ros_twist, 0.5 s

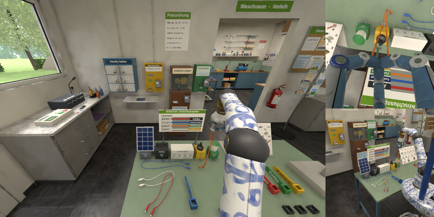R 599 -195 1172, 19 -5 -98, 37 93 2, 0, tips 0 -8 133, 6 5 133, -8 3 133. Base. Camera 32 150 1608, 90 -1 -45, -1 -100 0

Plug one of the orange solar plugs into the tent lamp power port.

twist: {linear: {x: -0.039, y: -0.087, z: -0.025}, angular: {x: 0.00, y: 0.00, z: 0.00}}
gripper: {position: 0.000}
thumb: {thumb_x: 0.000, thumb_y: 0.000, thumb_z: 0.000}
index: {index_x: 0.000, index_y: 0.000, index_z: 0.000}
middle: {middle_x: 0.000, middle_y: 0.000, middle_z: 0.000}
cmd_vel: {linear: {x: 0.000, y: 0.000}, angular: {z: 0.000}}
